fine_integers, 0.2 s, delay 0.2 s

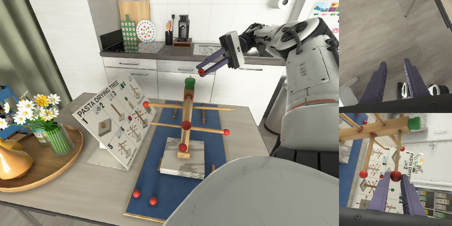R 395 -577 347, 42 80 -42, 40 25 88, 23. L 393 289 274, 24 0 -97, 21 -98 5, 36. Base. Head -50 36. Camera 127 -67 554, 52 -62 -59, -77 -64 0
39512,-57739,34732,9001,23788,16080,2279,39307,28871,27371,30732,3394,3814,3618,0,0,0,-8715,6269

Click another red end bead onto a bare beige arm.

43122,-57473,32626,9209,23942,15725,0,39287,28865,27371,30729,3393,3802,3618,4,-1,0,-8713,6269
